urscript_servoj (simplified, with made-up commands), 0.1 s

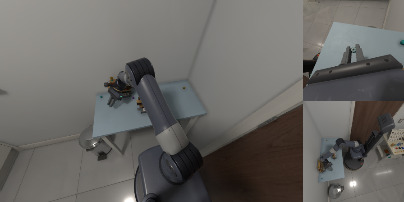R joints -18 63 61 46 74 57, 531 312 78, -34 62 -71, 87 49 1, 16. Torso joints 462. Base. Head -14 53. Camera 14 136 719, 59 -15 -79, -25 -97 0
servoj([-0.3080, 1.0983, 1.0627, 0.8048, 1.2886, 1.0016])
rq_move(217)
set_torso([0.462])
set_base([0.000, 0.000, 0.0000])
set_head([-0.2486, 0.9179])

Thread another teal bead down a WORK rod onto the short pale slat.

servoj([-0.2821, 1.0657, 1.0693, 0.7178, 1.4231, 0.8971])
rq_move(255)
set_base([0.000, 0.000, 0.0002])
